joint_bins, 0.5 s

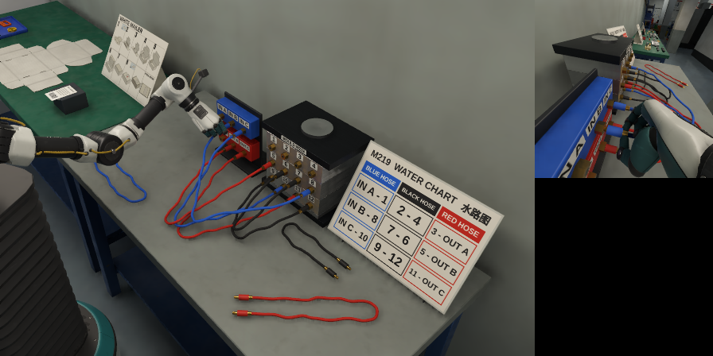R joints 53 19 52 -33 -92 114, 589 -552 1011, 41 -27 -87, -55 -84 0, 0, tips 15 36 106, 19 56 108, 7 45 63, -10 43 56, -22 42 51. Torso joints 363. Base. Camera -730 -1202 2010, 73 27 -64, 35 -94 1

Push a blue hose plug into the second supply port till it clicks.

144 125 99 123 141 134 1 128 128 128 128 128 128 128 128 128 128 128 128 128 128 128 128 128 128 128
